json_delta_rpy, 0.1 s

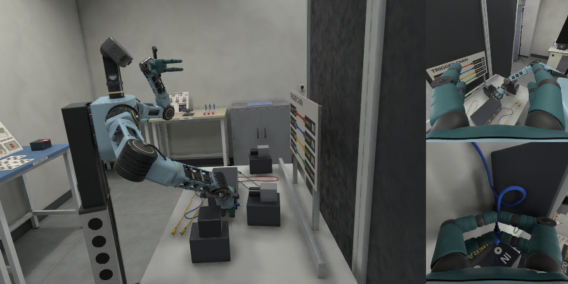R 432 -275 892, 36 59 -72, 32 65 69, 0, tips 19 -5 109, 19 6 109, -19 9 108, -19 -9 109. L 283 60 1446, 34 -94 -7, -94 -33 -4, 112, tips 19 66 131, 19 -66 131, -19 -66 131, -19 66 131. Base. Camera 140 -1256 1434, 23 94 -26, 96 -26 -8

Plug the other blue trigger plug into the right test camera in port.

{"right": {"position": {"x": 6.0, "y": -0.3, "z": 0.3}, "rotation": {"roll": 0.0, "pitch": 0.1, "yaw": -1.5}}}
